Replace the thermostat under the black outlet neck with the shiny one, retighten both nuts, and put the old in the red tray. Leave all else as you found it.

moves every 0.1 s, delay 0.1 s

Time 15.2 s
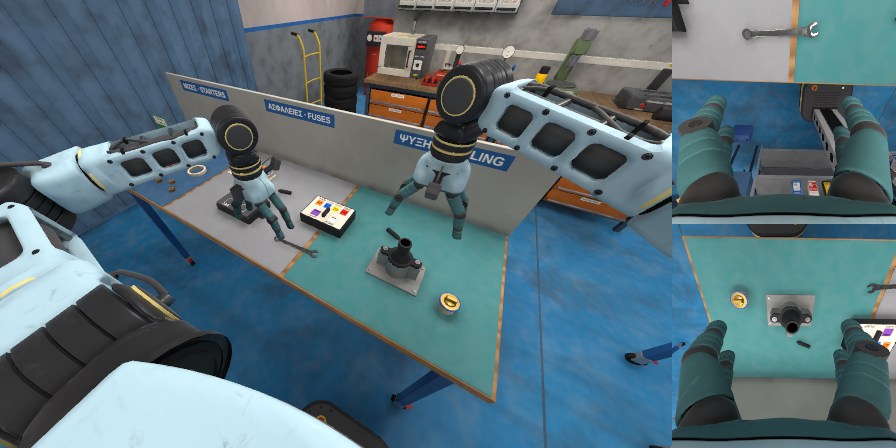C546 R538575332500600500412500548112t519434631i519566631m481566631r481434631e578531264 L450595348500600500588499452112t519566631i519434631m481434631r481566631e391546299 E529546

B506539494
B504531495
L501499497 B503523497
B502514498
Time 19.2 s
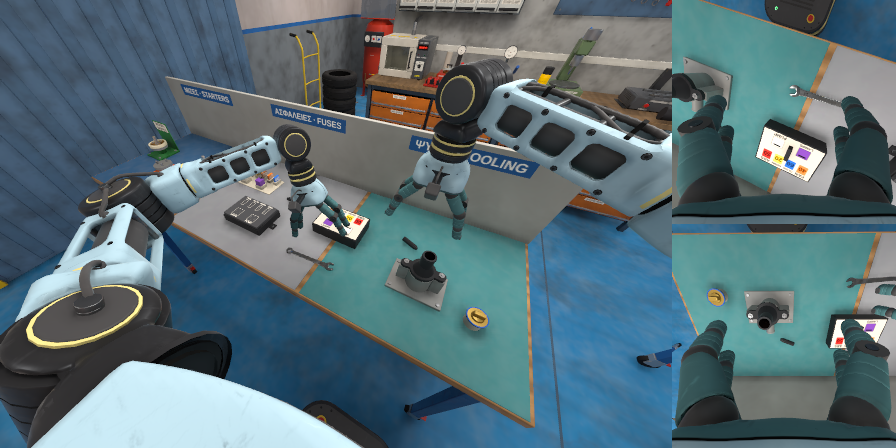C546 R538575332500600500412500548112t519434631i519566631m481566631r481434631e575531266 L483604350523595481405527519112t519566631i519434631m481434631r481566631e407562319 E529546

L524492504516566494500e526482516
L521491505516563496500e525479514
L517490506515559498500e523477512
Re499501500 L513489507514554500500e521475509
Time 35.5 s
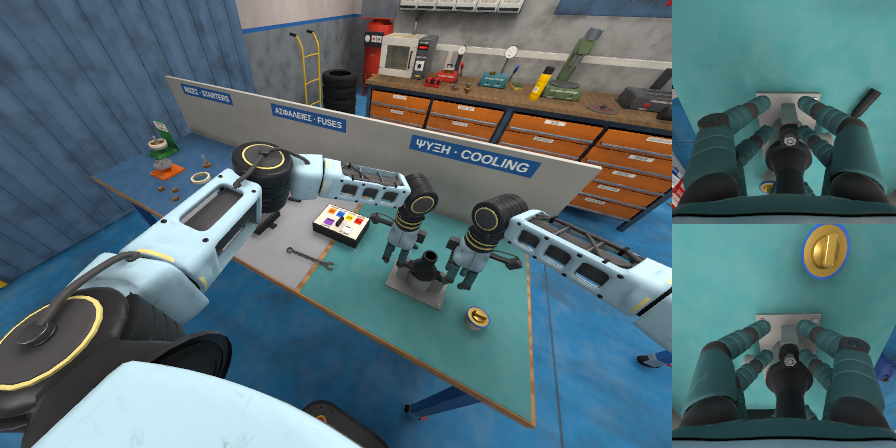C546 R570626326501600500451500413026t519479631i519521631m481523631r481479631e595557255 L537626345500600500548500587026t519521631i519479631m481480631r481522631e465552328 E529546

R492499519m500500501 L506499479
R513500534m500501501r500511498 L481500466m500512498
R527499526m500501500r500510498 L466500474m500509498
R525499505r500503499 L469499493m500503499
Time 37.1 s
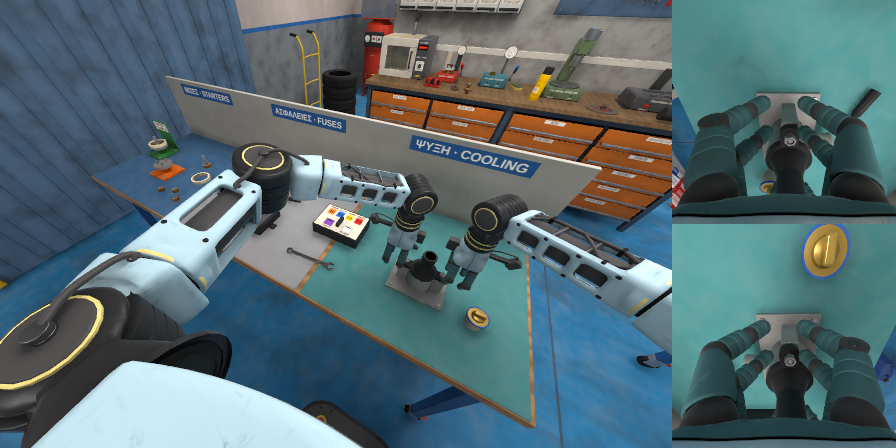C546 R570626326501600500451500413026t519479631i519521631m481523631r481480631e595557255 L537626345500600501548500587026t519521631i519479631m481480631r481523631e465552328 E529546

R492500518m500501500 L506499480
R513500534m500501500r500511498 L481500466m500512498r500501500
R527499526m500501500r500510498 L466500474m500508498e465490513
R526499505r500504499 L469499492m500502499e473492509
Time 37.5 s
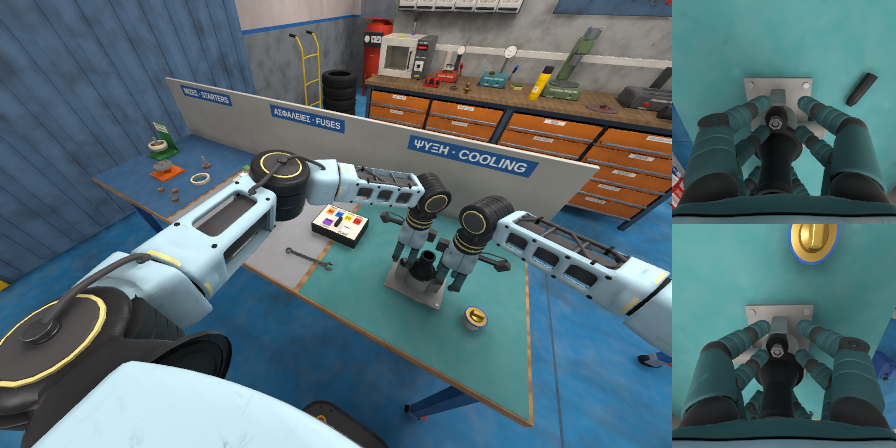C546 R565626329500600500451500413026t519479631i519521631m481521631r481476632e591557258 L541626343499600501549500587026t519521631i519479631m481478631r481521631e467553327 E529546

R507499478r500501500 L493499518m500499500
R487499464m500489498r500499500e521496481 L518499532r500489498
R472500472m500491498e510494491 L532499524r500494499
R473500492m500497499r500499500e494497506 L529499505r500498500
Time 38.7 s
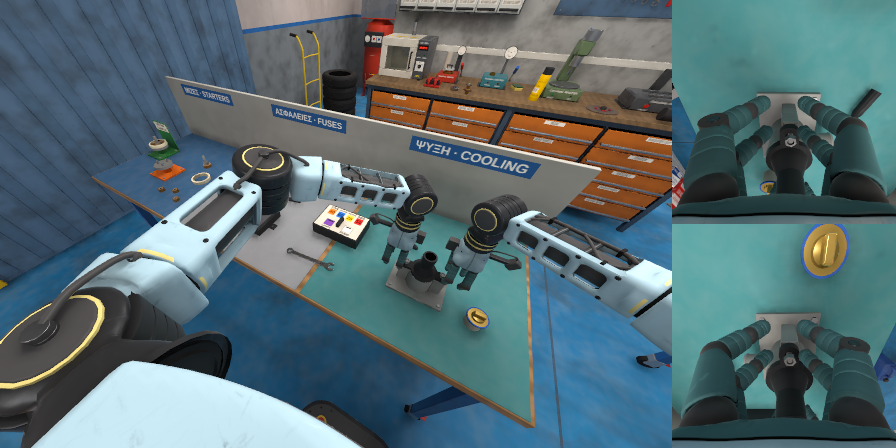C546 R570626326501600500451500413026t519479631i519521631m481523631r481480631e595557255 L537626345500600500548500587026t519521631i519479631m481479631r481522631e465553328 E529546

R492500518m500501500e481500517 L505500479e503497500
R513500533m500501500r500510498 L480500467m500511498e477492509
R527499526m500501500r500509498 L466499473m500509498e466489513
R526499507r500503500 L469499490m500503500
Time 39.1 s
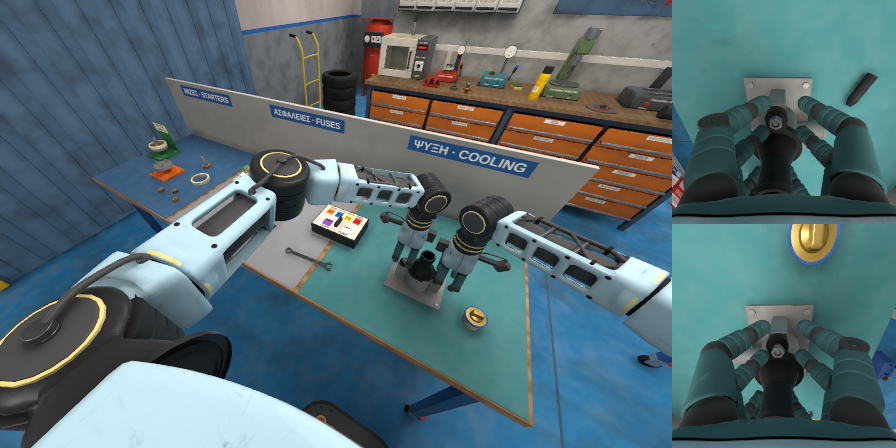C546 R565626329500600500451500413026t519479631i519521631m481521631r481477631e591557258 L541626342499600501549500587026t519521631i519479631m481477631r481521631e467553327 E529546

R510498490 L490499506m500499500
R493499484m500489498r500499500 L512499512r500490498
R486499487m500489498r500499500 L518499510r500491498
Rm500495499 L512499505r500496499
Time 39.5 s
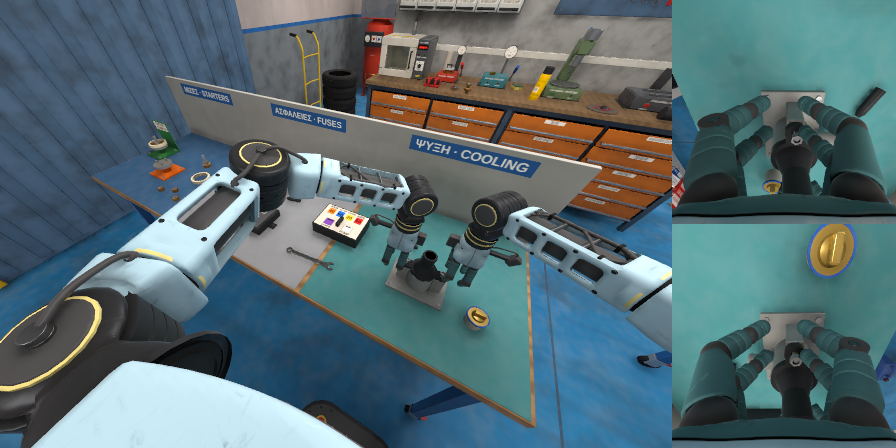C546 R570625329501600500451500413026t519479631i519521631m481524632r481480631e593557257 L536625342500600501548499588026t519521631i519479631m481479631r481523632e463551329 E529546

Rm500499500 Lr500499500
R497499498m500501500 Lr500501500
hold
Lr500501500
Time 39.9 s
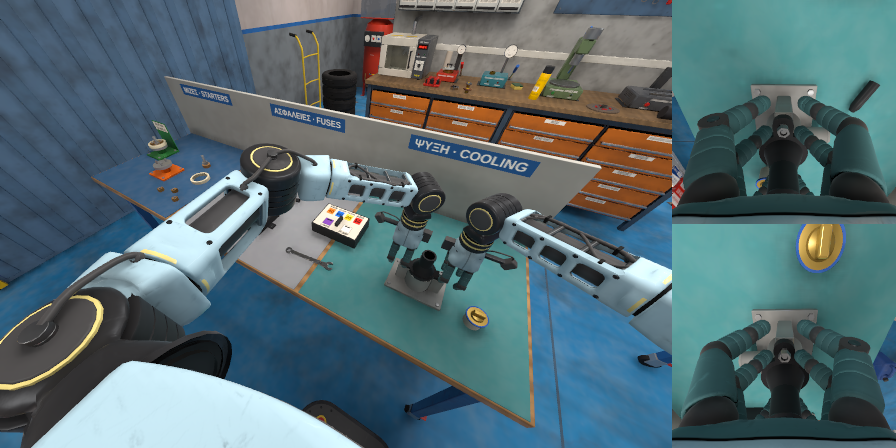C546 R568625327501600500451500413026t519479631i519521631m481520631r481479631e593557256 L539625343499600500548500587026t519521631i519479631m481479631r481520631e466552327 E529546

hold
hold
R498499498500511500500 L498500496500478500500
R497499496500523500500e499499501 L497500493500460499500
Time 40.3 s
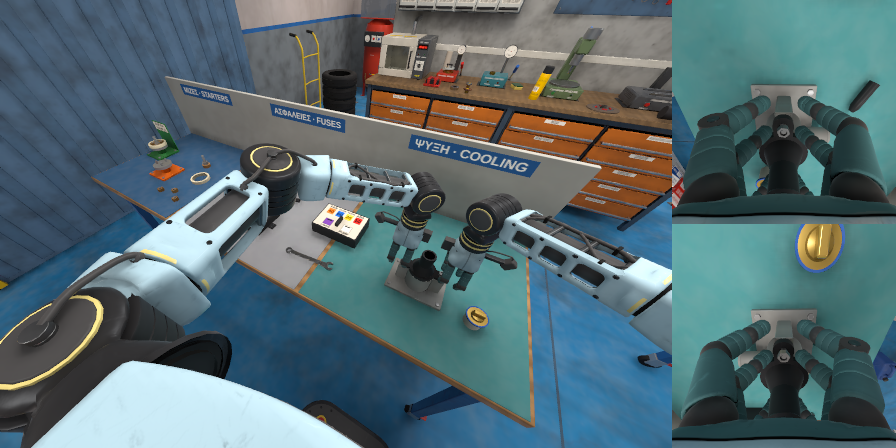C546 R567625327501600500451500413026t519479631i519521631m481520631r481479631e593557256 L539625343500600501548500587026t519521631i519479631m481479631r481521631e466552328 E529546

R496500495500532500500e500497500 L497500493500461499500
R496500495500533500500
R497500496500523500500
hold
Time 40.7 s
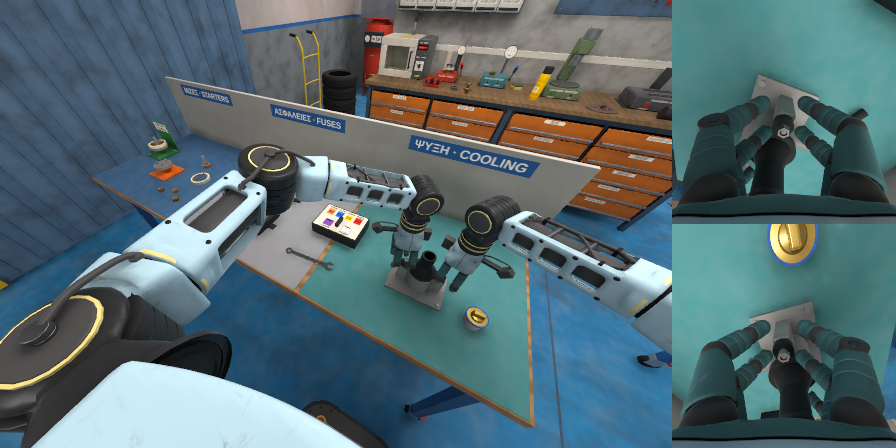C546 R567626326501600500427500431026t519479631i519521631m481520631r481479631e594556256 L538626342500600501513499599026t519521631i519479631m481479631r481521631e465552328 E529546

hold
R499499499500501500500
hold
hold
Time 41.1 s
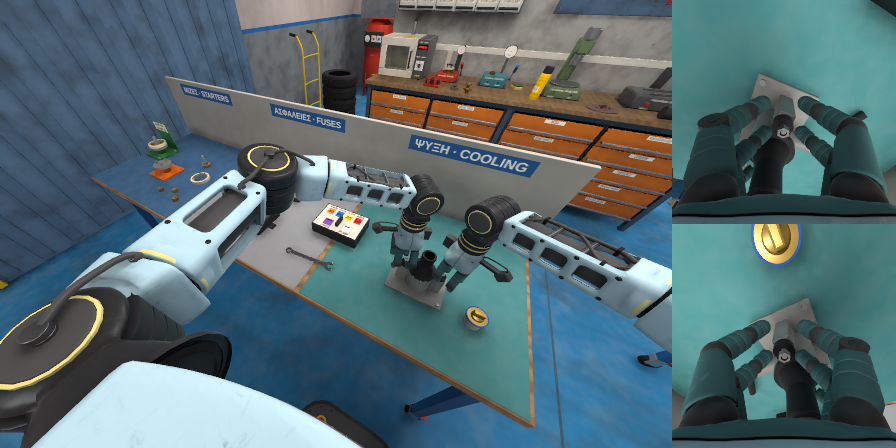C546 R566625326500600500421500439026t519479631i519521631m481521631r481479631e594556256 L538626342500600500512500599026t519521631i519479631m481479631r481521631e465552328 E529546

hold
hold
hold
L498499499
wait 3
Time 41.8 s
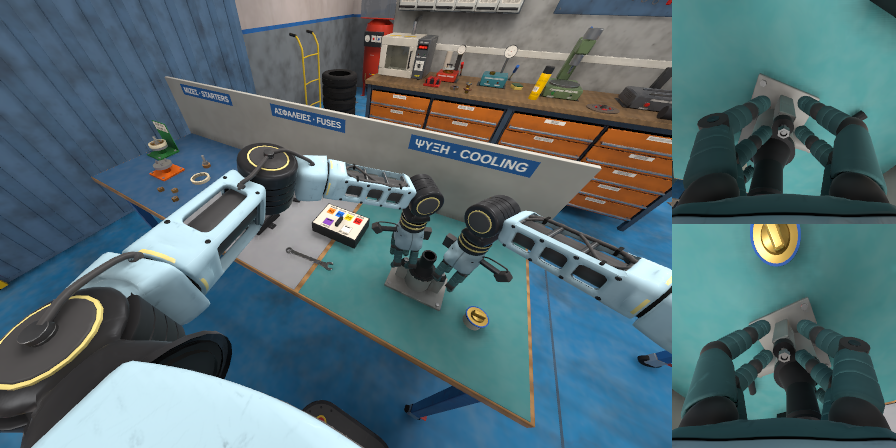C546 R566625326500600500420500440026t519479631i519521631m481521631r481479631e594556256 L538625342500600500512500599026t519521631i519479631m481479631r481521631e464552328 E529546

hold
R500500498500499500500t500505500i500495500m500496500r500505500 L499500498500498500500t500495500i500505500m500504500r500495500
R500500499500498500500
R500500499500497500500t500505500i500495500m500496500r500505500 L499500498500497500500t500495500i500505500m500504500
R500499499500497500500t500505500i500495500m500496500r500505500 L499500499500497500500t500495500i500505500m500504500r500495500
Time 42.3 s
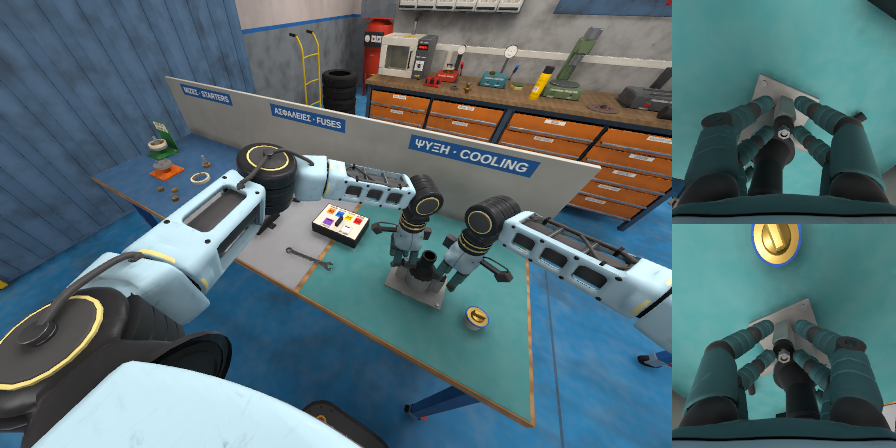C546 R566626326500600500421500439018t519483631i519517631m481518631r481483631e594556256 L538626342500600500510500599018t519517631i519482631m481482631r481517631e464552328 E529546

R500499499501497500500t500505500i500495500m500496500r500505500 L499499499500497500500t500495500i500505500m500504500r500496500
R500499499501497500500t500505500i500495500m500496500r500505500 L500499498500496500500t500495500i500505500m500504500r500496500
R500498500500494500500t500505500i500495500m500496500r500505500 L500497498500494500500t500495500i500505500m500504500r500495500
R500496500500492500500t500505500i500495500m500501500r500500499 L500496497501492500500t500495500i500505500m500504500r500500501
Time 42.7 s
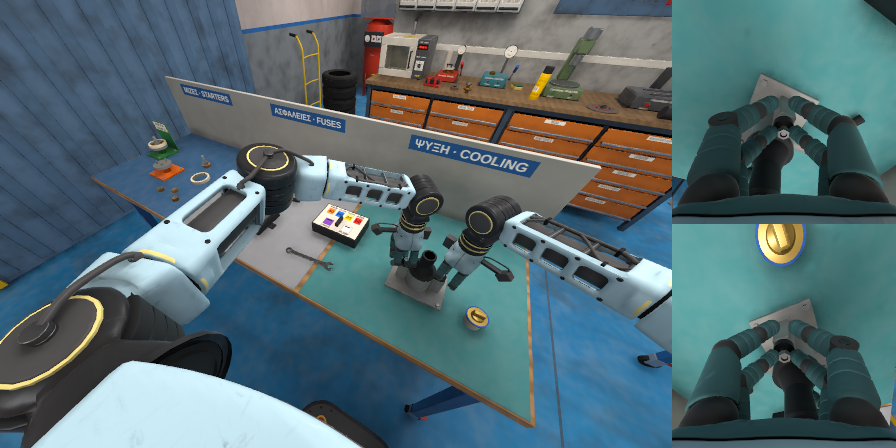C546 R567625326500600500423500436006t519489631i519512631m481514631r481487631e594556256 L538626341500600500506500600007t519511631i519488631m481486631r481513631e464552328 E529546

R500496500500493500500t500505500i500495500m500501500r500499500 Lt500495500i500505500m500499500r500500499
Rt500505500i500495500 L499498498500496500500t500495500i500505500r500500499
Rt500501499i500498499m500496499r500504499 Lt500499499i500502499m500503499r500495498
Rt500505498i500492497m500490497r500511497 Lt500497498i500506497m500509497r500490497
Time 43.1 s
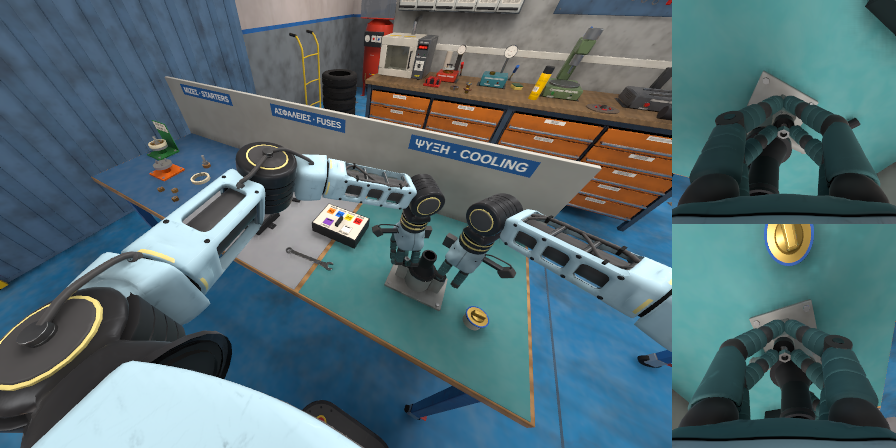C546 R567625326500600500428500430000t519494632i519508632m481515631r481486631e594556256 L538625341500600501499499600000t519506631i519492632m481485631r481514631e464551328 E529546

Rt500503498i500494497m500492498r500508498 Lt500498498i500504497m500507498r500493498
Ri500495498 Lt500498499
Lr500494498
Rt500503499 Li500503499
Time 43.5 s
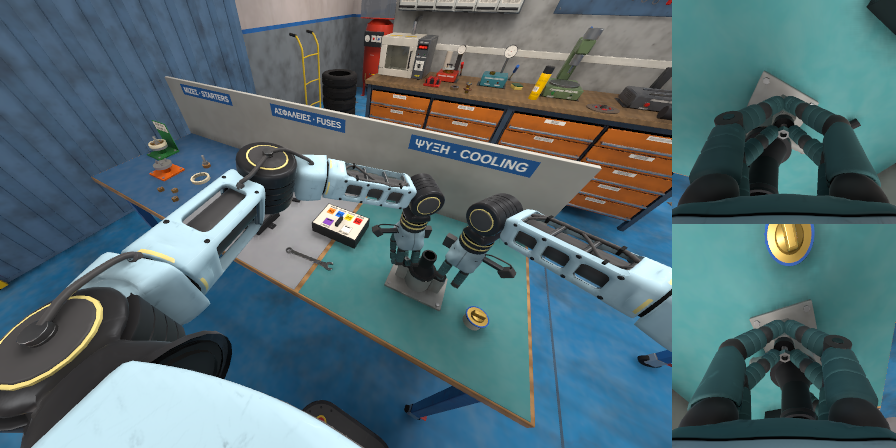C546 R567625326500600500428500430000t519494631i519507631m481514631r481488632e594556256 L538625341500600500499500600000t519506630i519493630m481487631r481512631e464551328 E529546

R499497498500498500500 L499496498500499500500
R499493497500496500500 L498493497500498500500
R496492488500491500500i500496498 L493491492500508500500e494493502
R492494476500486500500 L486494485500522500500
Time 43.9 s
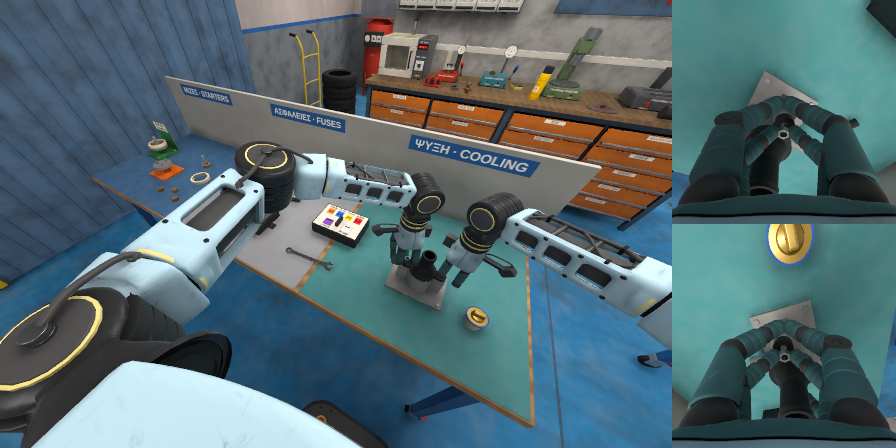C546 R567623326500600500430500428000t519494631i519507631m481513631r481488632e594556256 L537624341500600500498500600000t519506630i519493630m481487631r481512631e464551328 E529546

R487504464500484500500 L479502476500531500500
R482516457500485500500t500502499i500496498 L475513468500532500500
R479527455500487500500 L473524462500528500500e482507504
R478535456499489500500 L473533459500523501500e484508503
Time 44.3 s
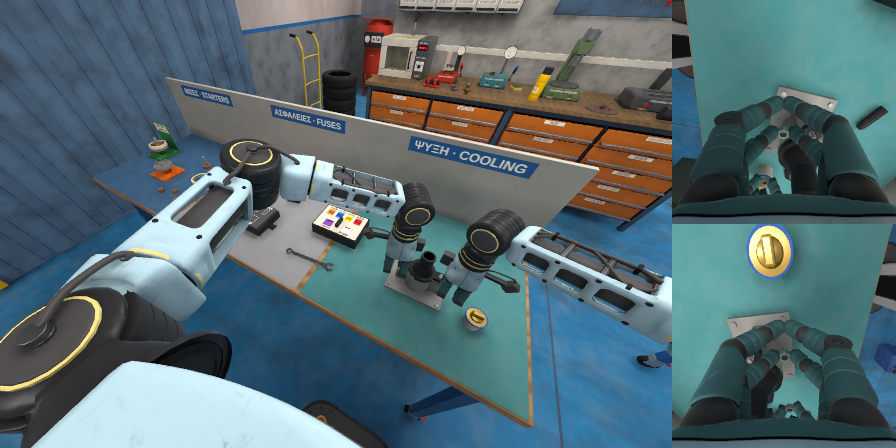C546 R562627315501600501444501417000t519494631i519507631m481513631r481488632e599556251 L531626333500600501531499595000t519506630i519493630m481487631r481512631e458551330 E529546

R482541465499492500500e504517492 L478542466500516501500
R488545478 L485546477500510501500
R495538489 L492541488
R498529495 L496531495499502500500
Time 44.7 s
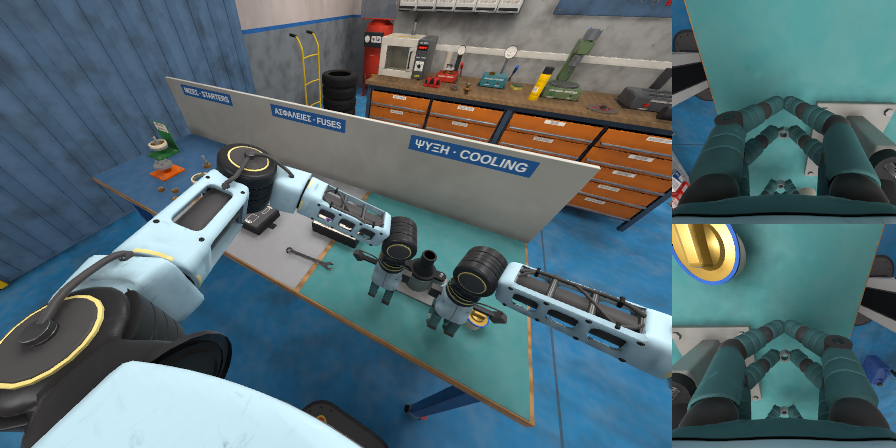C546 R557640304501600500451500413000t519494631i519507631m481513631r481488632e602561247 L524640323500600501548499588000t519506630i519493630m481487631r481512631e454553331 E529546

R499515498 L498517498
hold
hold
hold
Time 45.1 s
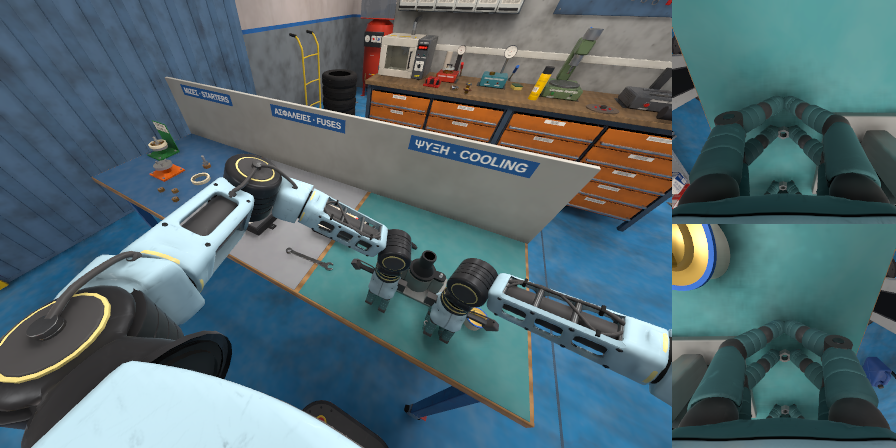C546 R557646303501600500451500413000t519494631i519507631m481513631r481488632e601564247 L524646322500600500549500587000t519506630i519493630m481487631r481512631e455558330 E529546

hold
Ri500497499
hold
Rt500501499i500498499m500494498r500506498 Lt500499500i500502499m500505499r500495499
Rt500495500i500503500m500498499r500501499 L500501499t500506500i500496500m500500499r500500499
Rt500488500i500511500m500504499r500495499 Lt500514501i500487501m500493500r500508500
R500499499t500486500i500514500m500506499r500492499 L500499499t500517501i500484501m500490500r500512500
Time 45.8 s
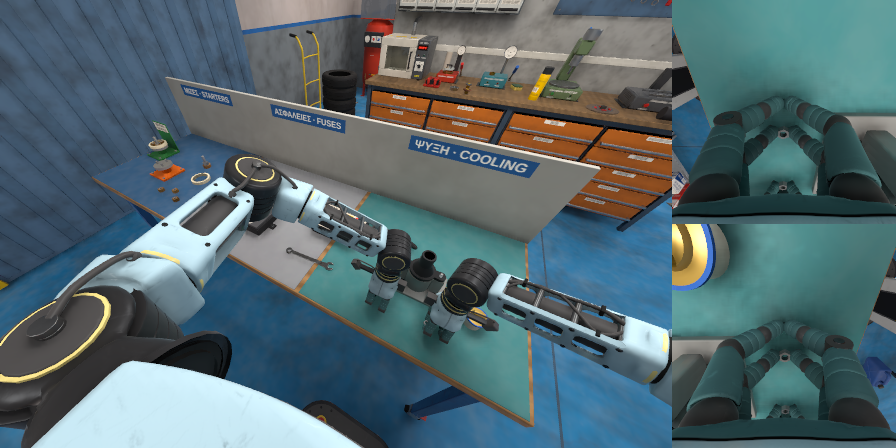C546 R557646304501600500451500413001t519491631i519508631m481514631r481488631e601564247 L524646322500600500549500587002t519509631i519491630m481486631r481513631e455558330 E529546

R500494500i500511500m500506500r500492500 L500493500t500512500m500489500r500512500
R501483500r500495500 L501480502t500509500i500490500m500492500r500509500
R503472501t500499500i500502500 L503465505t500503500i500496500m500497500r500503500
R505463502 L505452507
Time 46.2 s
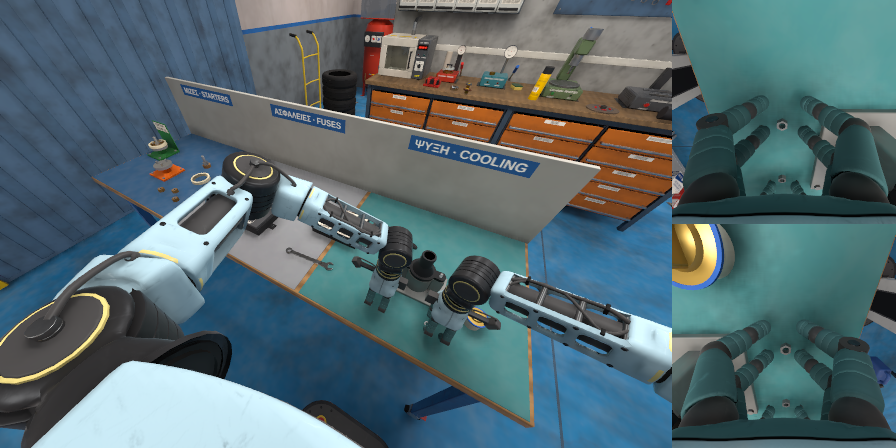C546 R557643304501600500451500413025t519479631i519520631m481520631r481480631e601564247 L524642322500600500549500587033t519525631i519476631m481476631r481525631e455557330 E529546

R508460504t500501500i500499500 L509444510t500499500
R510460506 L516443512
R513465509 L524446513i500501500
R517473511e502486500 L533450513e527480494
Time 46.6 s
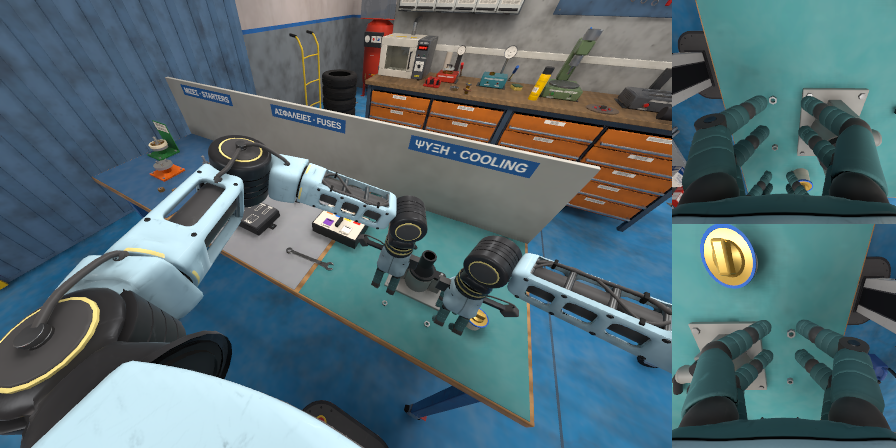C546 R560629306501600500451500413024t519480631i519520631m481520631r481480631e603558245 L528624326500600500549500587033t519524631i519475631m481475631r481525631e454549331 E529546

R521482514e500490501 L539456513
R525489517e499494502 L542463513
R527493519e498497503 L543474514
R528495520 L542488514
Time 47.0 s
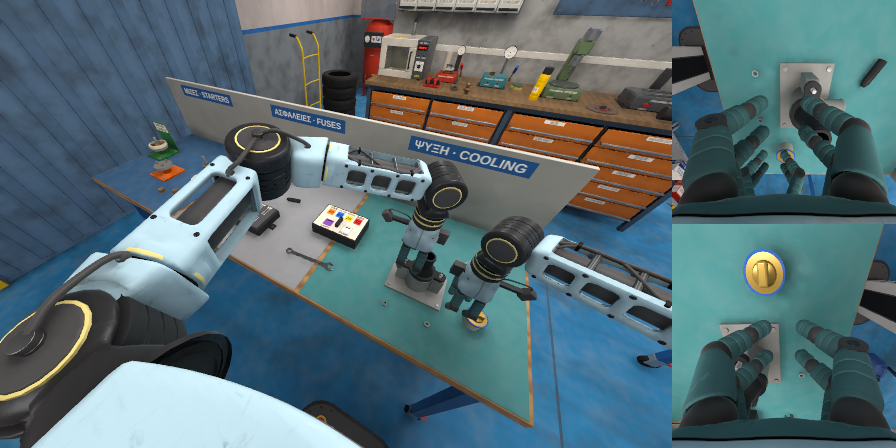C546 R567624311500600500451500413024t519480631i519520631m481520631r481480631e604554245 L541610331499600500549500587032t519524631i519476631m481476631r481525631e464544328 E529546

R529495521 L537502513
R528495521 L524514508
R524496518 L511523504
R515497512 L502527501
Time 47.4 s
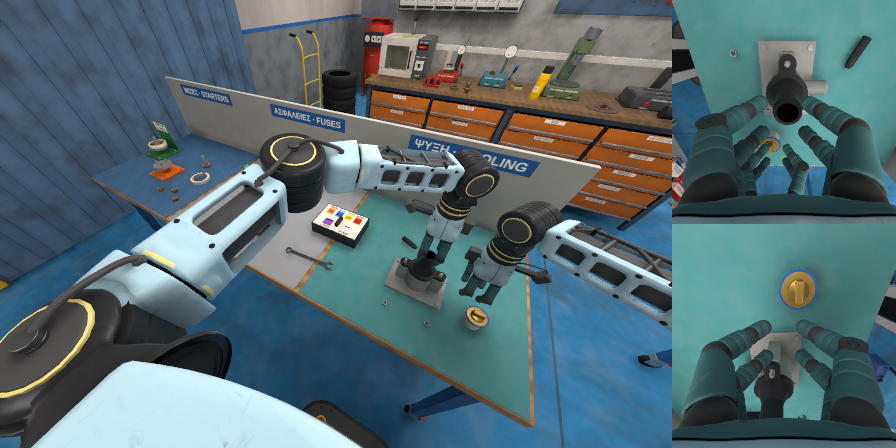C546 R577622318500600499451500413024t519480631i519520631m481520631r481480631e602554247 L552610335499600500549501587032t519524631i519476631m481476631r481525631e477545323 E529546

L499525500
L498516499
hold
hold
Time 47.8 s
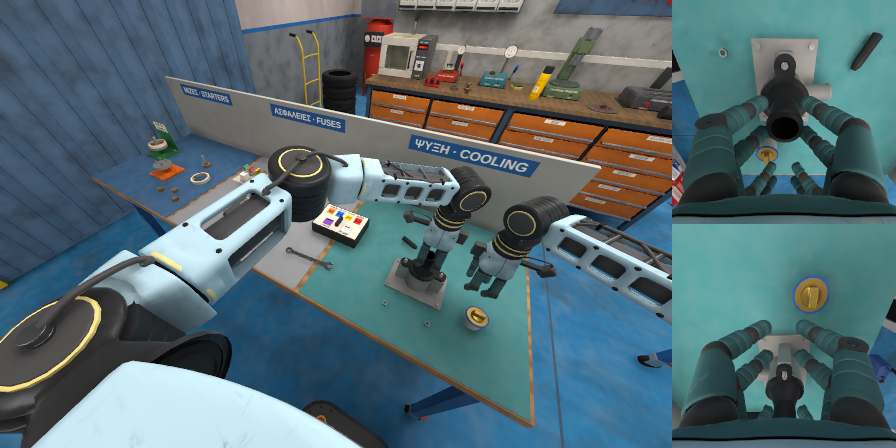C546 R580621320500600500451500413024t519480631i519520631m481520631r481480631e601554248 L553617335500600500549500587032t519524631i519476631m481476631r481525631e478550322 E529546

hold
L498500500t500496500i500504500m500503500r500497500
Lt500495500i500506500m500505500r500495500
Lt500495500
Lt500495500i500506500m500505500r500495500
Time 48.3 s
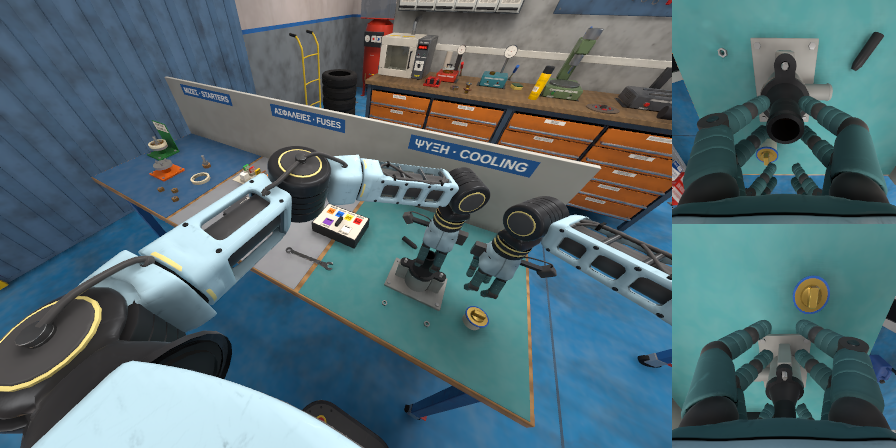C546 R580621321501600500451500413024t519480631i519520631m481520631r481480631e601554248 L553618335500600500549500587026t519521631i519479631m481478631r481522631e478550322 E529546

Lt500495500i500506500m500505500r500495500
Lt500495500i500506500m500505500r500495500
Lt500495500i500506500m500505500r500495500
Lt500494500i500501500m500500501r500501500
